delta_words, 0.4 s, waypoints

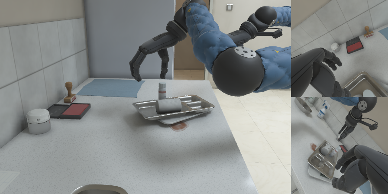R 263 195 886, -28 96 4, -92 -26 -31, 23, tips 17 27 123, 25 66 124, 6 67 125, -13 40 66. L 12 193 773, -9 99 9, 98 7 20, 65, tips 16 -6 124, 27 -88 125, 6 -87 125, -16 -85 122. Camera 345, 0 33 95, 100 1 0

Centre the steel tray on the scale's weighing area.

R right 94 up 13 away 16 tipaway 0 open 1t500500500i500500500m500500499r500500499 L right 48 up 11 away 69 tipaway 1 cw 13 tipright 2 open 31t501519498i502483499m500480500r498478499
